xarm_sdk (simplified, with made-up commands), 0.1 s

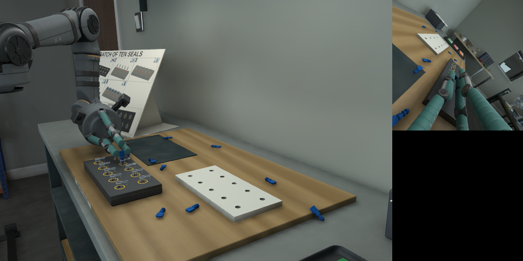R 417 -97 67, 0 -99 -12, 1 -12 99, 13. Base. Camera 223 -794 278, 47 85 -25, 87 -49 -4
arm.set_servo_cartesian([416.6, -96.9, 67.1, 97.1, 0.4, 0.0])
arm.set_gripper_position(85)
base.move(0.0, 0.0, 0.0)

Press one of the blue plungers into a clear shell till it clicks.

arm.set_servo_cartesian([417.1, -96.1, 61.1, 97.3, 0.4, 0.0])
arm.set_gripper_position(22)
